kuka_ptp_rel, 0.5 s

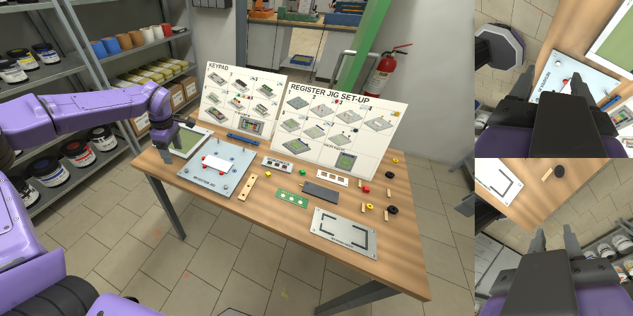R joints 146 -3 -36 87 45 -79 -64, 505 -443 1078, -1 0 -100, 73 -68 0, 36. L joints 138 53 34 91 90 90 -91, 530 374 1013, 0 0 -100, 100 8 0, 68. Torso joints 752. Base. Head 16 45. Camera 128 23 1471, 68 19 -71, 27 -96 0

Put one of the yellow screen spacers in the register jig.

R: PTP_REL {A1 -5.40, A2 -0.68, A3 7.20, A4 -1.50, A5 -2.36, A6 6.88, A7 -14.99}
L: PTP_REL {A1 0.04, A2 0.01, A3 -0.02, A4 -0.07, A5 0.01, A6 0.06, A7 -0.11}
